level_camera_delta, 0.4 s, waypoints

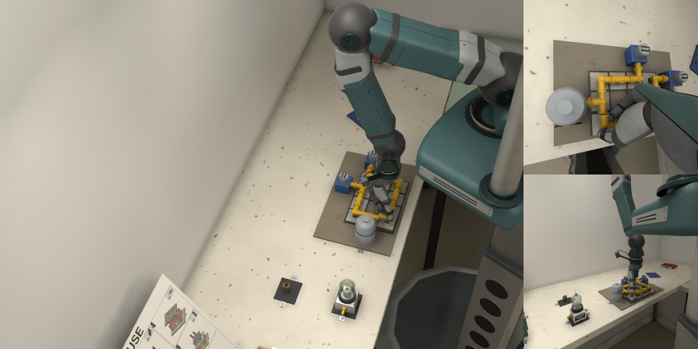R 192 1469 1053, 25 80 -55, -32 60 73, 6, tips 15 32 125, 15 61 126, 7 44 65. Base. Camera 2315, -7 77 64, 100 9 0

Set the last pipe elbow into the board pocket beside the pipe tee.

R500508500500500500494t500508498i501493498m500500501 B500500500
